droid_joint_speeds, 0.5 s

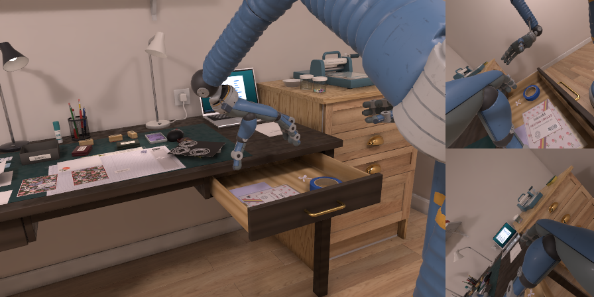R joints 126 21 -2 133 -33 85 71, 660 -233 898, 58 80 -15, 81 -59 -1, 154, tips 26 -17 196, 37 167 199, 7 168 200, -22 168 194. L joints 121 -8 -19 78 -106 74 46, 719 151 805, 2 -18 -98, -3 98 -18, 154, tips 27 36 184, 37 -186 186, 7 -187 187, -22 -187 181. Torso joints 114. Camera -235 701 1201, 88 -36 -32, -40 -91 -6

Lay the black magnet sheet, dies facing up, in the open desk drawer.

[0.00, 0.00, 0.00, 0.00, 0.00, 0.00, 0.00, 0.00, 0.000, 0.000, 0.000, 0.000, 0.000, 0.000, 0.000, 0.000, 0.000, 0.000, 0.000, 0.000, -0.06, 0.20, -0.06, -0.24, 0.28, -0.15, 0.35, 0.00, 0.000, 0.000, 0.000, 0.000, 0.000, 0.000, 0.000, 0.000, 0.000, 0.000, 0.000, 0.000, 0.000]
